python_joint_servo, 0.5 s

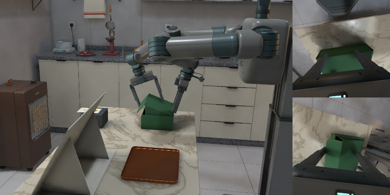R joints 88 15 -108 75 -69 84 -37, 588 -63 97, -37 -2 -93, -93 -5 37, 124. L joints 87 8 -111 124 -118 82 -57, 447 -26 86, 27 1 -96, -5 100 0, 110. Torso joints 773. Base. Camera 341 1572 595, 16 -95 -28, -99 -17 2
right.servo_j([1.539, 0.261, -1.890, 1.315, -1.201, 1.461, -0.644])
right.gripper.move(0.124)
left.servo_j([1.525, 0.141, -1.934, 2.156, -2.057, 1.438, -0.989])
left.gripper.move(0.110)
torso.move(0.773)
base.move(0.000, 0.000, 0.000)

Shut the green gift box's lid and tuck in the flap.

right.servo_j([1.554, 0.287, -1.884, 1.395, -1.188, 1.464, -0.594])
right.gripper.move(0.078)
left.servo_j([1.514, 0.144, -1.941, 2.137, -2.061, 1.424, -1.002])
torso.move(0.772)
